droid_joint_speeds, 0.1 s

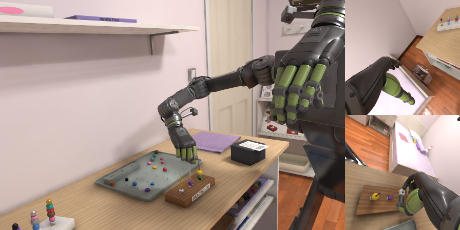R joints 55 67 -66 100 110 -62 -63, 418 -255 117, 0 4 -100, 11 99 4, 9, tips 18 30 106, 18 62 108, 7 45 64, -10 42 57, -22 42 52. L joints 81 42 -41 105 60 -110 43, 509 228 403, 0 0 -100, -100 0 0, 96, tips 15 12 123, 21 -106 124, 4 -106 125, -13 -107 122, -28 -104 102. Torso joints 442. Base. Camera 934 502 511, -51 -83 -22, -84 53 -7

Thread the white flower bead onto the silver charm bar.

[-0.05, -0.01, -0.01, -0.02, -0.01, 0.05, -0.04, 0.95, 0.000, 0.000, 0.000, 0.000, 0.000, 0.000, 0.000, 0.000, 0.000, 0.000, 0.000, 0.000, 0.000, 0.000, 0.000, 0.00, 0.00, 0.00, 0.00, 0.00, 0.00, 0.00, 0.00, 0.000, 0.000, 0.000, 0.000, 0.000, 0.000, 0.000, 0.000, 0.000, 0.000, 0.000, 0.000, 0.000, 0.000, 0.000, 0.000, 0.000, 0.000, 0.00]
